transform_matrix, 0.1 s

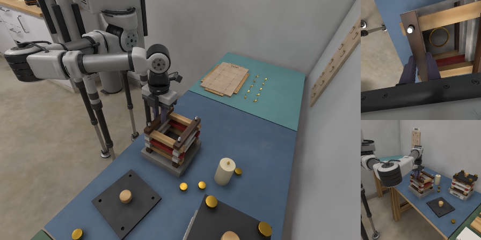R 590 -67 165, 0 0 -100, 95 31 0, 21. Base. Camera 985 -347 613, -52 51 -69, 66 75 6
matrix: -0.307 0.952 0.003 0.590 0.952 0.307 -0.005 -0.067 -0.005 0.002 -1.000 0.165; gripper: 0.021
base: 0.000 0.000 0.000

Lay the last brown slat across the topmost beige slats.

matrix: -0.307 0.952 0.002 0.590 0.952 0.307 -0.005 -0.067 -0.005 0.000 -1.000 0.163; gripper: 0.061
